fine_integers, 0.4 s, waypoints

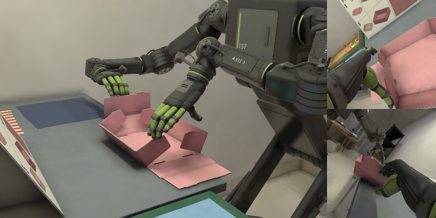R 445 -234 81, 3 68 -73, 3 73 68, 47, tips 15 15 124, 21 78 125, 4 78 126, -13 79 122, -27 81 110. L 446 85 86, -4 -1 -100, -99 -13 4, 96, tips 15 36 107, 21 -130 107, 4 -130 108, -12 -131 104, -31 -125 83. Base. Camera 981 828 438, -53 -79 -31, -84 54 3
44511,-23391,8051,560,29094,11370,4733,1534,1534,12439,2105,7754,12526,371,7780,12552,-1263,7862,12162,-2736,8068,10951,44603,8528,8648,23381,-20499,-382,9600,1518,3601,10657,2116,-12996,10683,427,-13024,10830,-1239,-13063,10430,-3072,-12517,8320,0,0,0

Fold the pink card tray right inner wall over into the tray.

44500,-23389,8033,559,29097,11369,4719,1515,1549,12441,2102,7740,12579,375,7788,12550,-1260,7868,12159,-2763,8097,10901,44616,8737,8042,23381,-20508,-381,9600,1449,3607,10636,2173,-12939,10749,428,-13042,10822,-1232,-13065,10423,-3042,-12523,8364,-8,9,3
